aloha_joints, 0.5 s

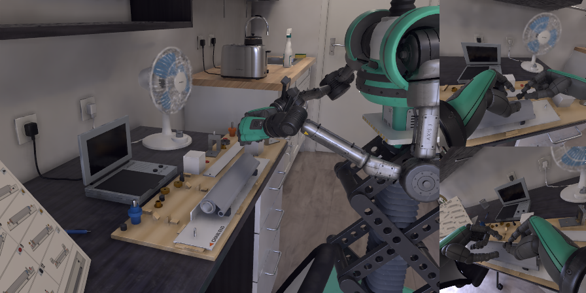R joints 21 50 -50 127 4 -35 115, 441 -15 156, 20 84 -50, 97 -24 -1, 0, tips 15 35 124, 17 55 126, 6 45 63, -10 43 56, -22 42 50. L joints -2 12 -10 125 43 -57 18, 439 30 160, 7 -73 -68, -97 12 -22, 16, tips 15 -25 124, 15 -68 126, 7 -43 75, -10 -40 66, -21 -39 59. Torso joints 267. Base. Camera 423 1130 511, 10 -94 -33, -99 -10 0
[-0.031, 0.208, -0.176, 2.182, 0.754, -0.994, 0.317, 0.16, 0.015, -0.025, 0.124, 0.015, -0.068, 0.126, 0.007, -0.043, 0.075, -0.010, -0.040, 0.066, -0.021, -0.039, 0.059, 0.364, 0.879, -0.869, 2.220, 0.064, -0.615, 2.005, 0.00, 0.015, 0.035, 0.124, 0.017, 0.055, 0.126, 0.006, 0.045, 0.063, -0.010, 0.043, 0.056, -0.022, 0.042, 0.050, 0.267, 0.000, 0.000, 0.000]

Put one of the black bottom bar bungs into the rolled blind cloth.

[-0.010, 0.240, -0.255, 2.142, 0.701, -0.920, 0.360, 0.16, 0.015, -0.025, 0.125, 0.015, -0.068, 0.126, 0.007, -0.043, 0.075, -0.010, -0.040, 0.067, -0.021, -0.039, 0.059, 0.362, 0.879, -0.869, 2.218, 0.062, -0.613, 2.005, 0.00, 0.017, 0.046, 0.121, 0.018, 0.042, 0.121, 0.006, 0.045, 0.063, -0.011, 0.043, 0.056, -0.022, 0.042, 0.050, 0.268, 0.000, 0.000, 0.000]
